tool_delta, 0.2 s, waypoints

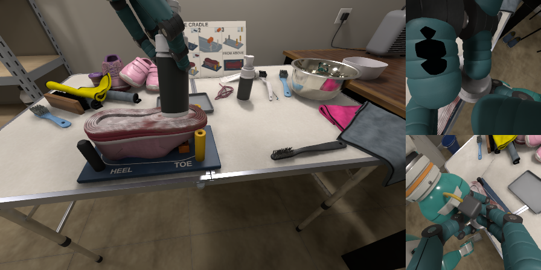R -45 -23 264, -58 82 -4, 38 31 87, 5, tips 0 -11 145, 12 10 147, -12 12 148. L -41 69 248, 47 88 10, 54 -20 -82, 25, tips 0 21 144, 12 -19 145, -12 -23 146. Base. Head -6 41. Camera 293, 0 66 75, 100 0 0

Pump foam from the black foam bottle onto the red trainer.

R501500500500500500501t500500500i500500500m500500499 L500500500500500500485t500481493i500512496m500516495
